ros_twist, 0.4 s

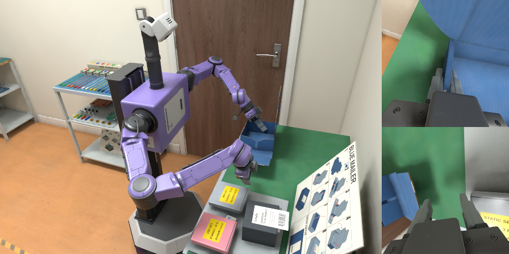R 514 -153 855, 11 47 -88, 7 -88 -47, 56. L 498 259 814, 68 -11 -73, 7 -97 22, 13. Base. Camera 674 -981 1641, -36 75 -55, 92 39 -7

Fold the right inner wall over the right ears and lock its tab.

right_twist: {linear: {x: -0.007, y: 0.110, z: -0.046}, angular: {x: 0.02, y: -0.08, z: -0.07}}
right_gripper: {position: 0.056}
left_twist: {linear: {x: 0.003, y: -0.002, z: -0.001}, angular: {x: 0.08, y: 0.00, z: 0.00}}
left_gripper: {position: 0.006}
cmd_vel: {linear: {x: 0.000, y: 0.000}, angular: {z: 0.000}}
